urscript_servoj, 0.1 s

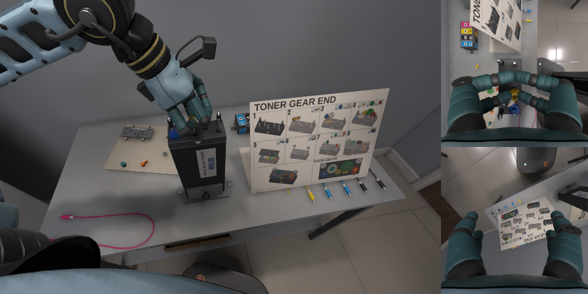R joints 158 49 -117 95 -45 114 135, 362 -250 496, 0 0 -100, 0 100 0, 112, tips 19 -66 131, 19 66 131, -19 66 131, -19 -66 131. L joints 99 64 -71 130 -71 80 -86, 381 119 335, 20 -42 -88, -91 -41 0, 0, tips 19 6 109, 19 -7 109, -19 -11 109, -19 12 109. Torso joints 626. Base. Camera 125 19 599, 59 15 -79, 25 -97 0
servoj([2.7618, 0.8563, -2.0351, 1.6550, -0.7870, 1.9906, 2.3588]) # right
rq_move(0) # right
set_thumb([0.019, -0.066, 0.131]) # right
set_index([0.019, 0.066, 0.131]) # right
set_middle([-0.019, 0.066, 0.131]) # right
set_ring([-0.019, -0.066, 0.131]) # right
servoj([1.7268, 1.1197, -1.2332, 2.2618, -1.2371, 1.4008, -1.5069]) # left
rq_move(255) # left
set_thumb([0.019, 0.006, 0.109]) # left
set_index([0.019, -0.007, 0.109]) # left
set_middle([-0.019, -0.011, 0.109]) # left
set_ring([-0.019, 0.012, 0.109]) # left
set_torso([0.626])
set_base([0.000, 0.000, 0.0000])

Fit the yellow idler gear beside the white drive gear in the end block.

servoj([1.7215, 1.1164, -1.2376, 2.2610, -1.2454, 1.3954, -1.5070]) # left
set_thumb([0.019, 0.005, 0.108]) # left
set_index([0.019, -0.006, 0.108]) # left
set_middle([-0.019, -0.007, 0.107]) # left
set_ring([-0.019, 0.008, 0.107]) # left
set_base([0.000, 0.000, -0.0001])
